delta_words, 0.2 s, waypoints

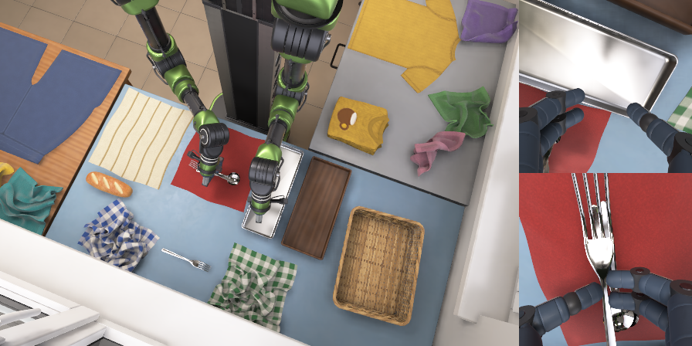R -161 1221 290, 1 100 -2, 40 2 92, 3, tips 0 -11 128, 12 9 130, -12 9 130. L 13 1165 160, 0 100 0, -10 0 -99, 45, tips 0 31 146, 12 -30 147, -12 -30 147. Base. Camera 1268, 1 97 23, 100 -1 0

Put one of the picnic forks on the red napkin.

R right 4 down 7 away 7 tipnear 6 tipright 1 close 2t500505497i500495497m500495497 L right 0 open 1t500500500i500500500m500500500 B500500500
